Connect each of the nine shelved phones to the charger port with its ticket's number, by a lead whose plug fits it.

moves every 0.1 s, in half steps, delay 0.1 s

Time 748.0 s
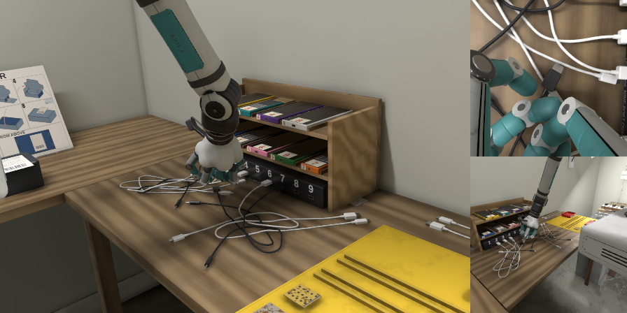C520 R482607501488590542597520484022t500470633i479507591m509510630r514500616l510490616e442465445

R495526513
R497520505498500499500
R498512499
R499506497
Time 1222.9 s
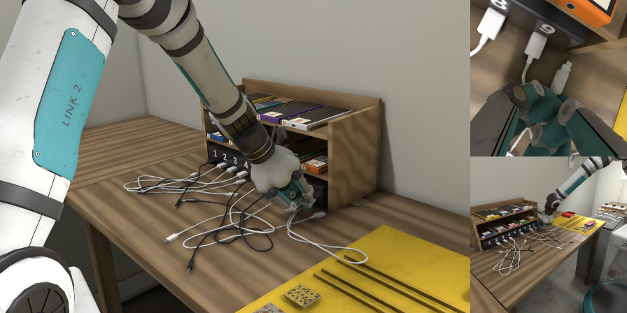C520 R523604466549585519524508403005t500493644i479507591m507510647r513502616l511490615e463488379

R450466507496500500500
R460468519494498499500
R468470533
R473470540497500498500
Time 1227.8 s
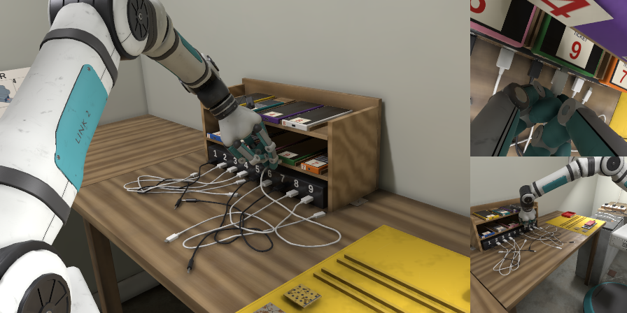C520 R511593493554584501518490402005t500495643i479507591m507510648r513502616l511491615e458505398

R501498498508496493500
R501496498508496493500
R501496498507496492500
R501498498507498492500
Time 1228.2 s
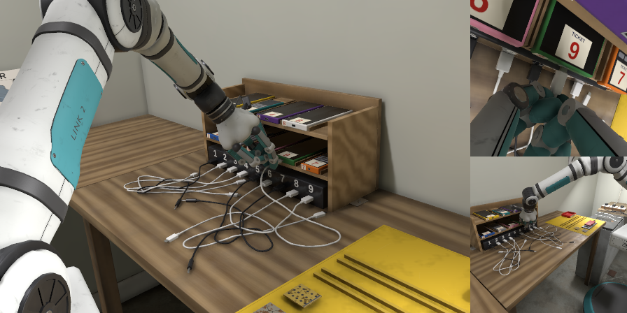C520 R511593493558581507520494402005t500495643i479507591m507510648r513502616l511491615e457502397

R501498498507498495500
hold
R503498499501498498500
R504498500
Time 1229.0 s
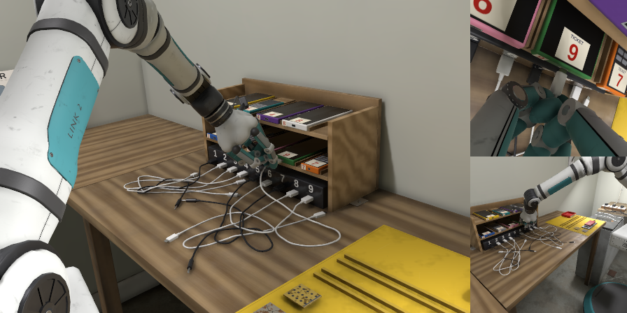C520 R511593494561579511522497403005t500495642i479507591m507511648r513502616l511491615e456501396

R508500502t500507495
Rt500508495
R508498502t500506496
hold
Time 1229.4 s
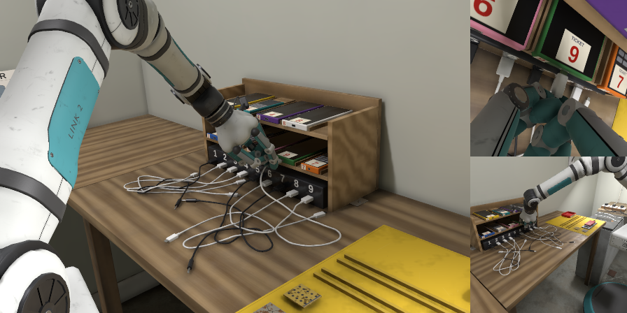C520 R511593494561579511522497403004t500497641i479507591m506513648r513502616l511491615e456501396

hold
R507496499501500498500t500501499r499494494l502506494
R509496500499500497500t500500499
Rt500499500
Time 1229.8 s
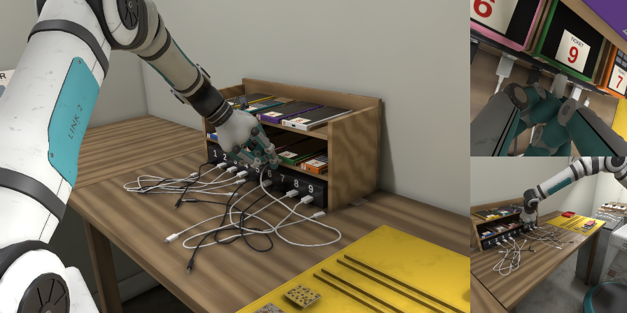C520 R512593494561578511522496403004t500497640i479507591m506512648r513502616l511491615e456501396

R511500501497500496500t500500499
R511500501t500501499
R511500501497500496500t500502498
R510500503
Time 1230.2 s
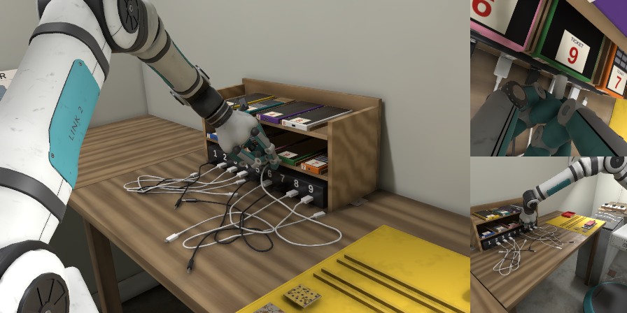C520 R512593494563577509522494403004t500497639i479507590m506512648r513502616l511491615e456503397

R510500503499500497500
R510500503497500498500
R510498503
R510498503499500497500
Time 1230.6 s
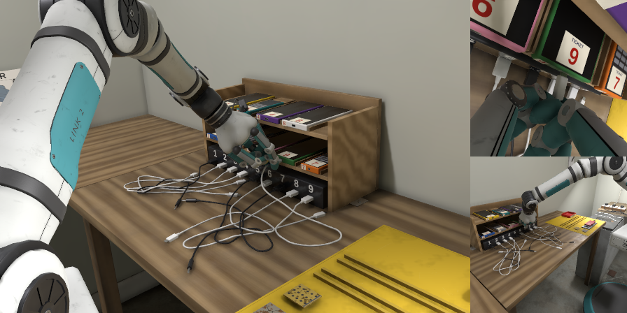C520 R512594494564577507521491403004t500498638i479507590m505513648r513502616l511491615e456504398

R511496501501500498500
hold
hold
hold
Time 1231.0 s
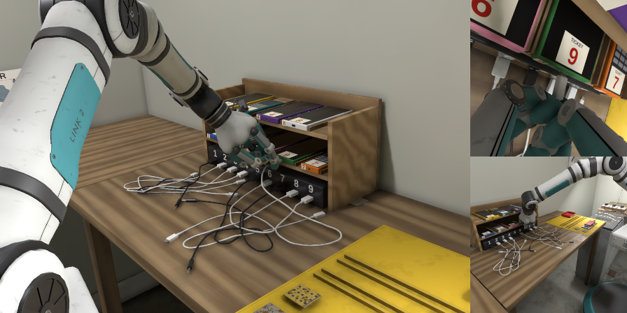C520 R512594494564576506521490403004t500498638i479507590m505513648r513502616l511491614e456504398

R510496503501500498500
R510496503499500497500
R510498503499500497500
R510498503499500497500
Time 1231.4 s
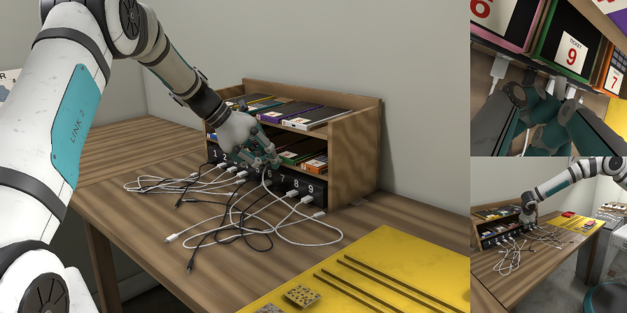C520 R512594494565576506521489403004t500498637i479507590m505513648r513503616l510491615e456505399

R508500502500498496500
R507502504500498496500
R506500506499500497500
R506500506499500497500
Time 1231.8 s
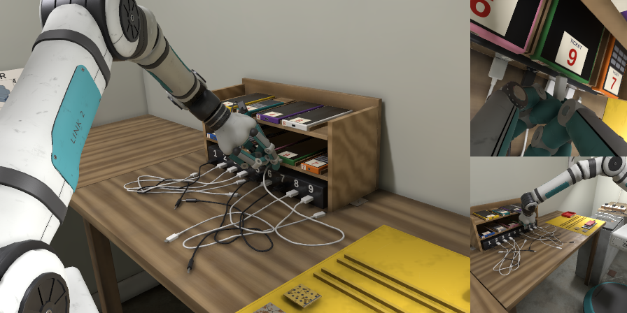C520 R513594495567574505520488403004t500498637i479507590m505513648r513503616l510491615e456506400

R506498506499498497500
R504496505497498496500
R503494502
R503494502500500496500
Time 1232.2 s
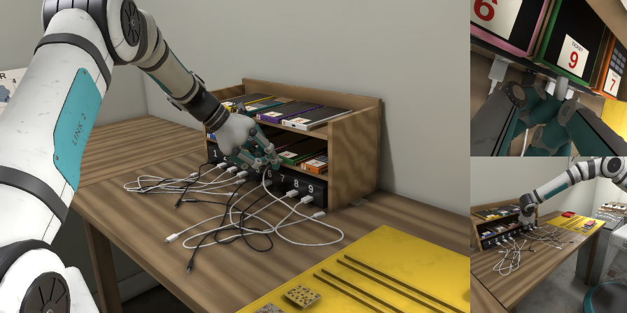C520 R513594495568573504521486403004t500498638i479507590m505513648r513503616l510491615e455507400

R504494500500500496500
R506496501499500497500
R506498501
hold
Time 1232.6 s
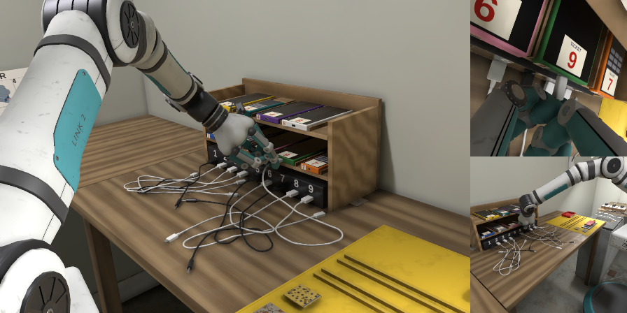C520 R513594495570571503520485403004t500498638i479507590m505513648r513503616l511491615e455507401

R503498502
hold
hold
hold
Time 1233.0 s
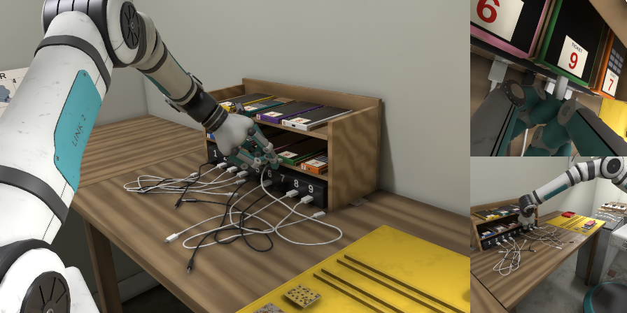C520 R513594495570571503520485403004t500497638i479507590m504513648r513503616l510491615e455508401

hold
hold
hold
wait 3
R504496497507498504500r497488488l505511488
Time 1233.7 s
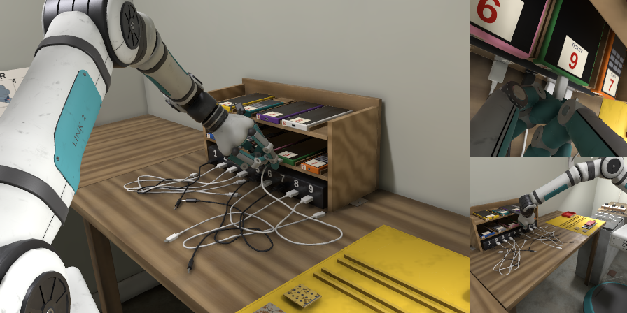C520 R513594495570571503520485403003t500498638i479507590m504513648r513503616l510491615e455508401

R502494497515498511500
R501494494517500514500
R498494495517500514500
R498494495518500512500l505511488
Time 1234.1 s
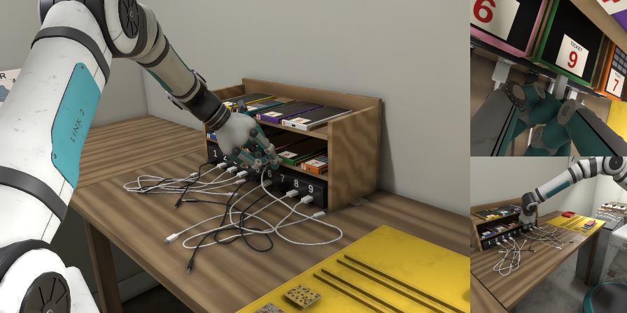C520 R512594495564576511521496402003t500497639i479507590m505512648r513502615l510491614e456502397

R498494495516500511500t500503498
R498496495510500508500
R497496496
hold
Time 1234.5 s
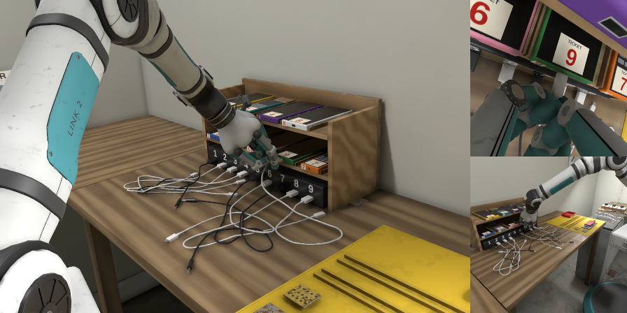C520 R512594495559579518521506402003t500496639i479507590m506511648r513502615l510491614e457499394

hold
Rt500493500m505506501
Rt500488501
Rt500487503m506506501
Rt500487502m506506500
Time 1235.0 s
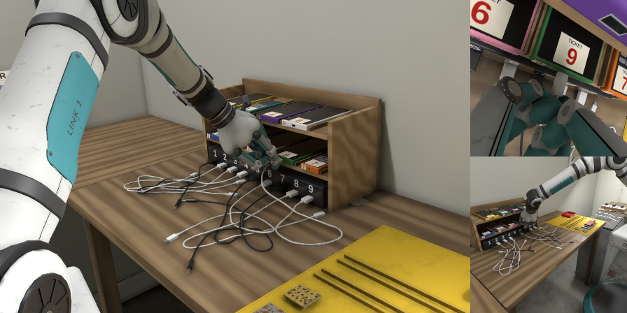C520 R512594495559579518521506402010t500491639i479507590m509514648r513502615l510491614e457499394

Rt500487502m505506500
Rt500487501m505506499
Rt500487501
Rt500492500m502502499
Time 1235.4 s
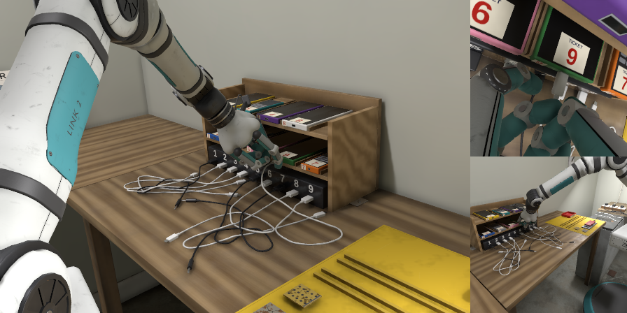C520 R512594495559579518521506402029t500472642i479507590m515522648r513502615l510491614e457499394

Rt500497499m501501499
R499498497502500501500t500500498
Rt500501498
Rt500502498
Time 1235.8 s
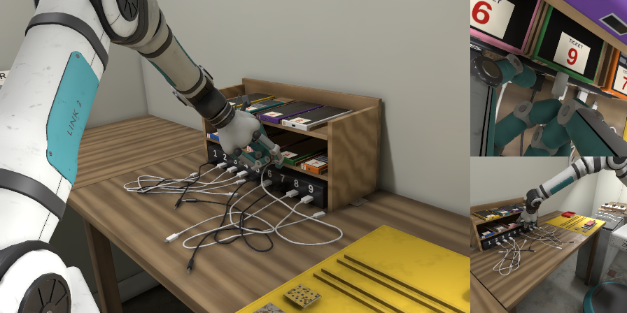C520 R512594495559579518521507402033t500467642i479507590m517523647r513502615l510491614e457499393

R497494496500498500500t500504497r497485485l506514485
R491486491502490505500
R486478483502480513500t500502498
R484472480503476515500
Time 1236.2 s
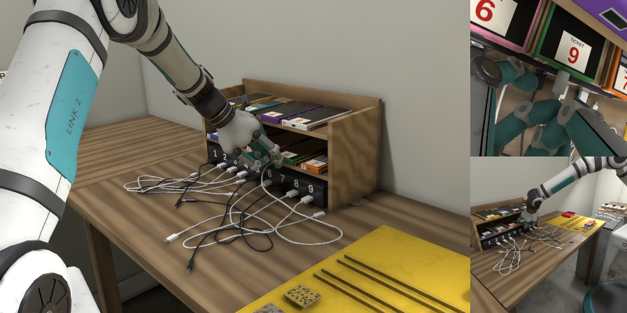C520 R511593494557580520524508403031t500471638i479507590m517523647r513502615l510491614e457497392

R483474481501478514500
R488484489501486507500
R496494495501496503500
hold
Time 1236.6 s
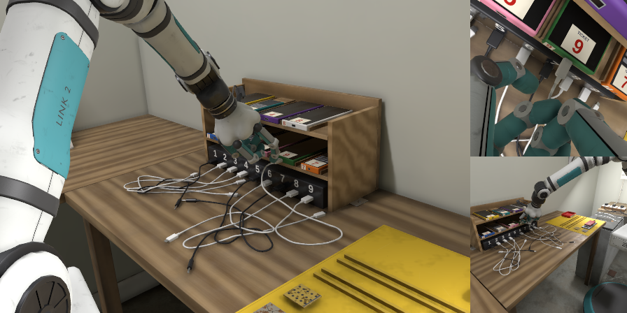C520 R508588491546584529538511408031t500471637i479507590m517523647r513502615l510491614e457490384

hold
R472486473490502513500
R446476454481502522500
R455480466489496512500
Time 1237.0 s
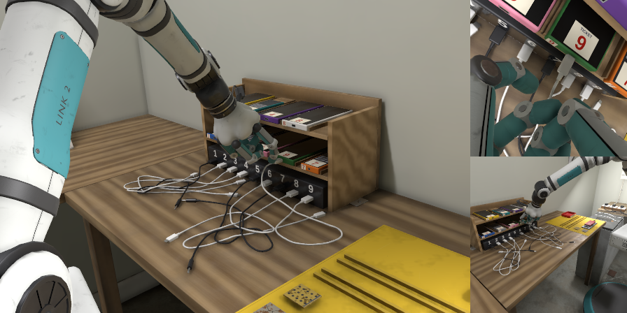C520 R505588489542587526536510407031t500471637i479507590m517523647r513502615l510491614e457489383

R477494487497490496500
R490500497503484486500
R489500499507480483500t500500501
R486500497507476483500
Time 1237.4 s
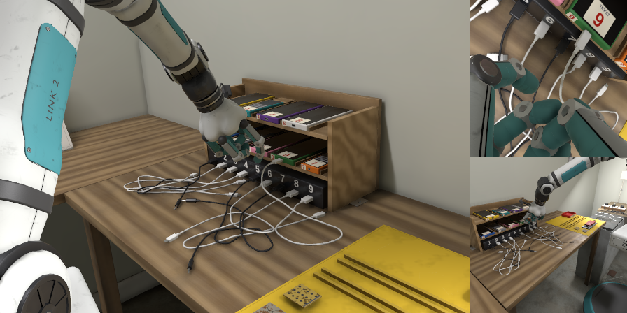C520 R499586485541587527545506411031t500471637i479507590m517523647r513502615l510491614e454485378

R485498498507474483500t500499501
R487500499508474486500
R488500498510476487500t500499501
R488500498509476489500
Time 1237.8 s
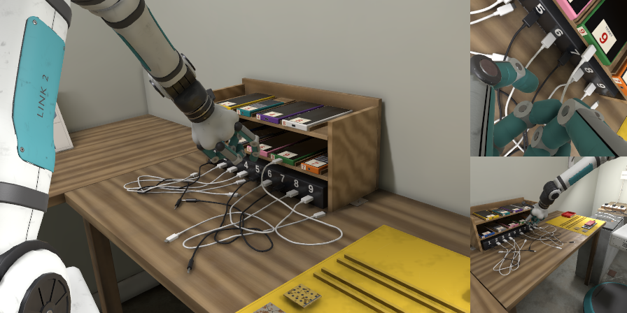C520 R496586486545580540562505421031t500470639i479507590m517523647r513502615l510491614e452482374

R488500498506474490500
R488500498507474492500t500499501
R488500498506474494500
R488500498506474494500t500499501
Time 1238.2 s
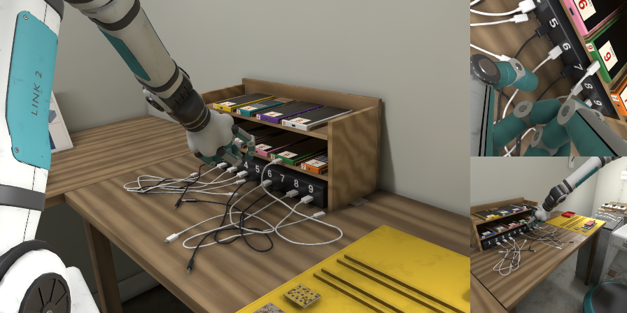C520 R493587486541575553576504435032t500470640i479507590m517523647r513502615l510491614e452480371

R488500498505476496500t500499501
R488500498504476497500t500499502
R488500500503474499500t500499502
R488500500503474499500t500498502
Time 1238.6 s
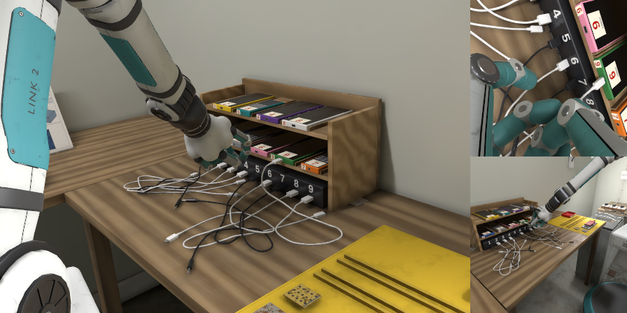C520 R490587487532572562587503451033t500468642i479507590m517523647r513502615l510491614e453479369

R489500499503474499500
R489498499503476502500t500498502
R489500499504476500500t500497502
R488502498503474499500t500497502
